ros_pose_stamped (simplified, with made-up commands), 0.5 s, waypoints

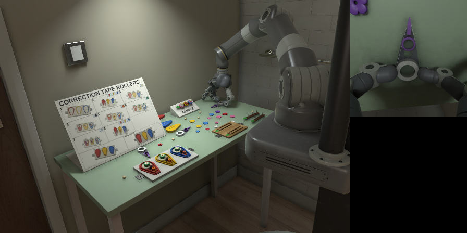R 620 -437 13, 7 -1 -100, 97 -22 7, 28, tips 0 -28 158, 30 112 167, 0 23 159, -30 111 168. Base. Camera -177 801 569, 63 -67 -39, -75 -66 -7
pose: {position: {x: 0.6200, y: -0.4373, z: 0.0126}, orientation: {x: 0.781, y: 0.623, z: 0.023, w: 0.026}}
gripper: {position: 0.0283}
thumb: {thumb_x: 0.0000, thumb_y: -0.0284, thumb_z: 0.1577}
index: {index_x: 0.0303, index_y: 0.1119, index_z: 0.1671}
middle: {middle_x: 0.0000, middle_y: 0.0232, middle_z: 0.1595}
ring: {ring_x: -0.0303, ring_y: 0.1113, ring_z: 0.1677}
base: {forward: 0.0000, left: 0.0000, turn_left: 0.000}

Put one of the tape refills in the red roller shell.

pose: {position: {x: 0.5888, y: -0.3961, z: 0.0736}, orientation: {x: 0.722, y: 0.691, z: 0.026, w: 0.026}}
gripper: {position: 0.0137}
thumb: {thumb_x: 0.0000, thumb_y: -0.0264, thumb_z: 0.1567}
index: {index_x: 0.0303, index_y: 0.1063, index_z: 0.1699}
middle: {middle_x: 0.0000, middle_y: 0.0193, middle_z: 0.1581}
ring: {ring_x: -0.0303, ring_y: 0.1082, ring_z: 0.1693}
base: {forward: 0.0001, left: 0.0000, turn_left: 0.000}
